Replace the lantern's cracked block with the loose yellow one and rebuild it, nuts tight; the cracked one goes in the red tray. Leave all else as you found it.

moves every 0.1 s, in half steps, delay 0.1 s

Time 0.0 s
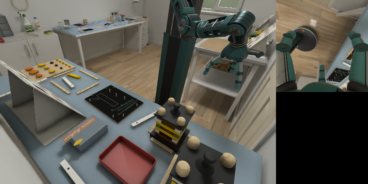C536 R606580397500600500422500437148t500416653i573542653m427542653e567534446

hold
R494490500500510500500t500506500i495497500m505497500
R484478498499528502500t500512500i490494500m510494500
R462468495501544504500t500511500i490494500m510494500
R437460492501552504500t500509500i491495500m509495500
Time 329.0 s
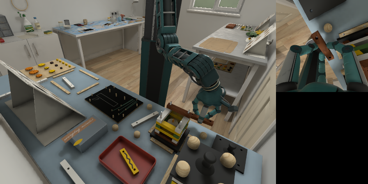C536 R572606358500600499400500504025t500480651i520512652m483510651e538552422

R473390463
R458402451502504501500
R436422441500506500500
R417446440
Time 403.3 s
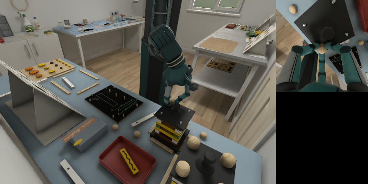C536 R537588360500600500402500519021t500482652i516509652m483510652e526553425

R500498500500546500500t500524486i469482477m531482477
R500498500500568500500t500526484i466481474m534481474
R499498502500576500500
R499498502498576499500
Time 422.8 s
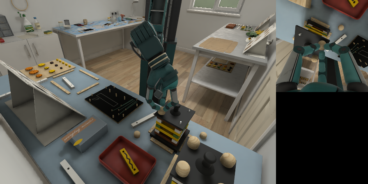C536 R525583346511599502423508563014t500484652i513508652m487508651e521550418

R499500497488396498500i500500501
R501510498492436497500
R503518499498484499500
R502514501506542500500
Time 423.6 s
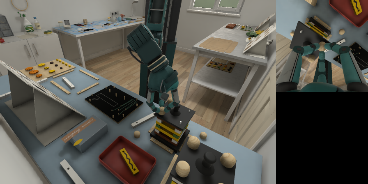C536 R525585345512599502424508565018t500483653i515509653m485509653e520548415

R502506501512606502500t500503499i496498499m505497498
R500498500506568502500t500504498i495497498m506496497
R500492500502520501500
R500492500496460501500
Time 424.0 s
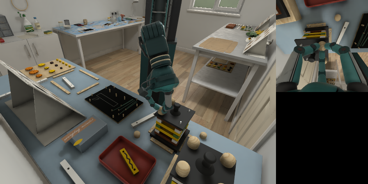C536 R525584345512599501474502597014t500484653i514508653m487507652e524552422

R498496499490414498500t500499500i501500500m497502501
R498498499486394497500t500496500i502501500m494503502
R499500497486390497500t500494500i503502500
R499500497485390499500t500498500i501501500m498501501
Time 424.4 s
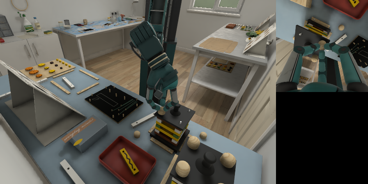C536 R525583346512599502422508562015t500484652i514508652m486508652e520549417

R501500498486396497500t500501500
R503508499492436497500m501499499
R503516499498486499500m501499499
R500514500506542502500
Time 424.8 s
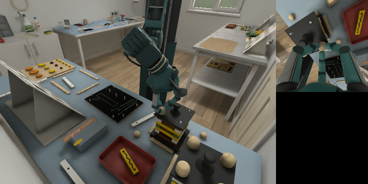C536 R525584345512599501401512508017t500484652i515508652m485509653e517544408

R499510502512588502500i498499500m502499500
R502508501515610501500t500501501m503498501
R502508501515614501500t500503501i496497500m504498501
R502508501514614503500i494497500
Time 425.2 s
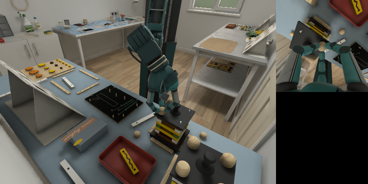C536 R525585345512599502418509557018t500483653i515509653m485508653e519548415

R502506501512606502500t500505499i493496499m505497499
R500500500506568500500t500505497i492495497m506497497
R500492500500518500500
R500492500496460501500t500501498i499499497m500500497
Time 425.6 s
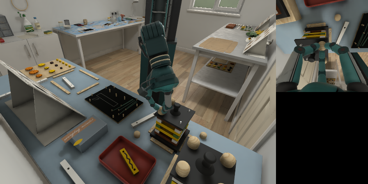C536 R525584346513599501474502597015t500484653i514508654m487508654e524552422

R500496500489414500500t500498499i501501497
R499498497486396497500t500497501i503502497m496502500
R499500497486392497500i502501499m498501501
R499500497485390499500i501501501
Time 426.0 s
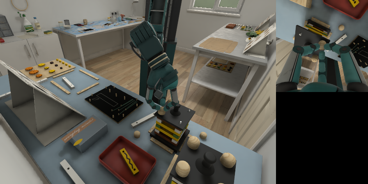C536 R525583346512599502423508563015t500484652i514508650m486508651e520550417

R499500497486396497500i500500502m500500501
R501498498492436497500
R500498500498478499500
hold
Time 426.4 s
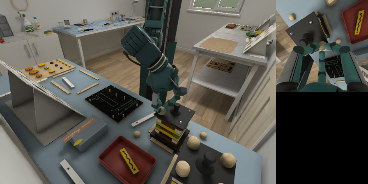C536 R525583345512599501401512507016t500484652i514508652m486508652e517544408

hold
R500510500
R503520499502508501500
R503516499506546500500
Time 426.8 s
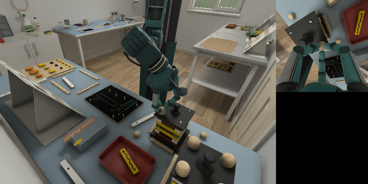C536 R525584345512599501401512508016t500484652i514508652m486508652e517544408

R502510501510588502500t500501500
R501508503514608503500t500502500i499499501m502499500
R502508501515612501500t500503500i498499502m503498500
R502508501513612500500t500504499i496498501m505497499
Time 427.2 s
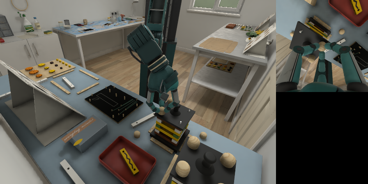C536 R525585345512599502425508566018t500483653i515509653m485509653e520548416

R502506501512604502500t500504499i494497500m506497499
R500498500508566503500t500504498i492495496m507496497
R500490500502518501500
R500490500494460500500t500500499i497498496m501500498
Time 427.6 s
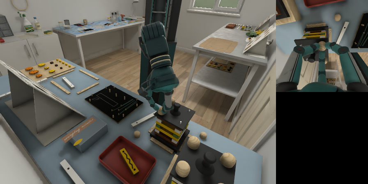C536 R525584345512599502474502596017t500484653i516509655m486508654e524552422

R498496499490414498500i499499496m498501499
R498500499488394498500i501501496m496502501
R499500497486388497500i502501499
R501500498486388497500i502501502
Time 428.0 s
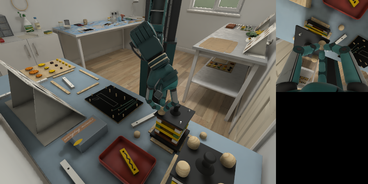C536 R525583346512599502422508563014t500484652i512507649m487508652e520549417

R501500498486398497500
R501508498492436499500i500500502
R502516501498484499500
R502514501506544500500
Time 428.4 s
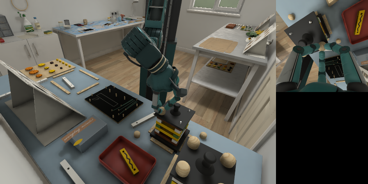C536 R525585345512599501401512507016t500484652i514508652m486508652e517544408

R500510500512590502500t500501501m501499501
R502508501515610501500i498499501m503498501
R502508501515612501500t500503501
R502508501515612501500t500504500i496498501m505497499
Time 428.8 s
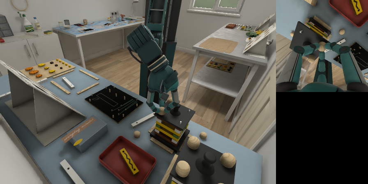C536 R525585345512599502425508565018t500483653i515509653m485509654e520548415

R502506501512606502500t500504499i494497499m506496497
R500500500506568502500t500504497i493496497m507496495
R500492500502518501500
R500492500496460501500
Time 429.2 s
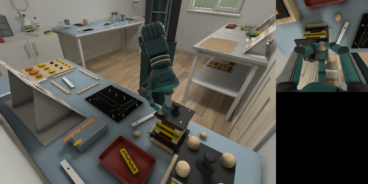C536 R525584345512599501474502596015t500484653i515508654m487507652e524552422

R500496500490416498500t500498500i500500498m496502502
R498498499486396497500t500497501i502501498m492504504
R499500497486390497500i503502497m494504503
R499500497485388499500i502501500m498501501
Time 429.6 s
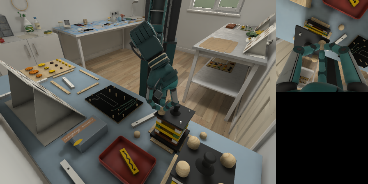C536 R525583346512599502423508563015t500484652i513508651m485508653e521550418

R501500498486396497500m501499499
R501508498492436497500i499500502m502499499
R503516499498486499500
R502514501506544502500
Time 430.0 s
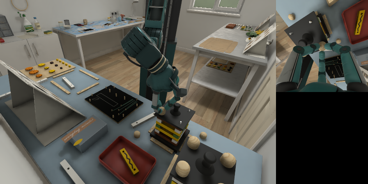C536 R525584345512599501401512508017t500484652i515509652m485509653e517544408

R501510503512588502500m502499500
R502508501515608501500i498499501m503498500
R502508501515614501500t500502500i497498500m504498500
R502508501515614501500t500503500i495497499m504497499
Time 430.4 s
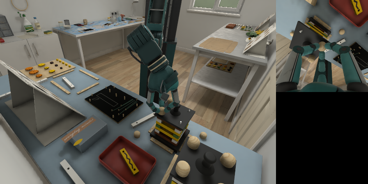C536 R525585345512599502424508565018t500483652i516509653m485508653e520548415

R502506501512606502500t500504500i493496498m505497498
R500498500506568502500t500505500i491495496
R500490500500518500500
R500492500496460501500t500501498i498499498m500500499
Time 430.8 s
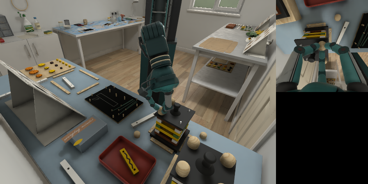C536 R525584346512599502473502596016t500484654i515509654m487508653e524552422

R500498500490414498500t500499497i501501498m497502500
R498500499486394497500t500497497i503502499m497502501
R499498497485390499500t500497499i503502499
R499498497485390499500t500499501i501501501
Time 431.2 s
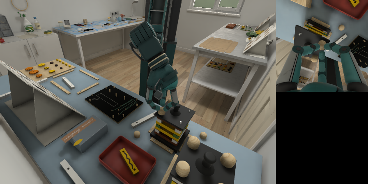C536 R525584346512599502422508562016t500484651i514508651m486508652e520550418

R499500497488398498500
R501500498492436497500t500501501i499499501
R501498498496478499500t500501501
R500498500500496500500
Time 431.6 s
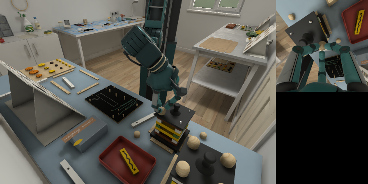C536 R525584345512599501401512507017t500483652i515508652m486508653e517544408

hold
hold
hold
hold
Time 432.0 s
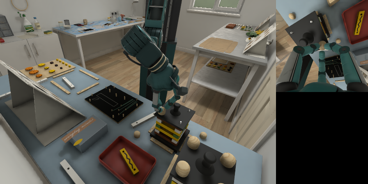C536 R525583345512599501401512507016t500484653i514508652m486508653e517544408

R498502499
hold
hold
hold
R503510499
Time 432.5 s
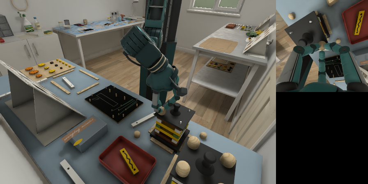C536 R525584345512599501401512507016t500484653i514508652m486508653e517544408

R503518499500508500500
R502516501506546500500
R500512500512588502500m502499500
R500510500514608503500t500502499i499499500m503498499
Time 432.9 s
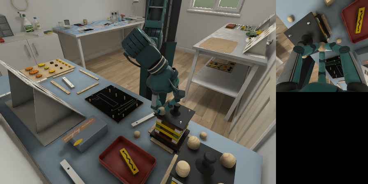C536 R525585345512599501403512521018t500483653i514508652m485509653e518545410

R502508501512612502500t500504499i498499501m505497499
R502508501513612500500t500505498i497498500m506496498
R503508499513606500500t500506498i495497500m508496498
R501498498508568501500i494496498m509495497
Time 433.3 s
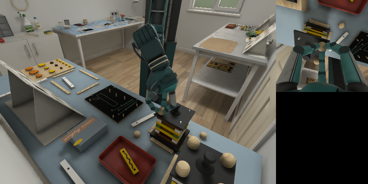C536 R525585345512599502448505585018t500484653i516509654m485509653e522551420

R498490499502518501500
R498492499496458501500t500499500i497499497m500500498
R498498499489412500500t500496501i499499496
R499500497485392499500t500496501i501501496m494504499
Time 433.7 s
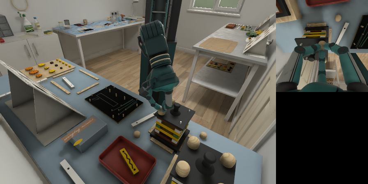C536 R525584345512599502462503593010t500487651i512507653m489506652e523551421

R499500497486390497500i502501500m497502501
R500498500486390497500m499500501
R500500500488398498500t500501500i501500503
R501510498492434497500
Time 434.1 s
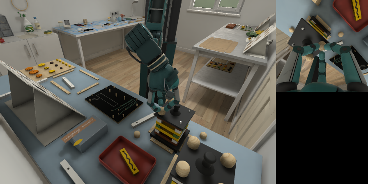C536 R525584345511599501411510545017t500483652i514508650m485509652e518547412

R503518499499484497500
R502514501506544500500m501499500
R500510500512588502500m503498500
R502510501514608503500i499499500m504497501
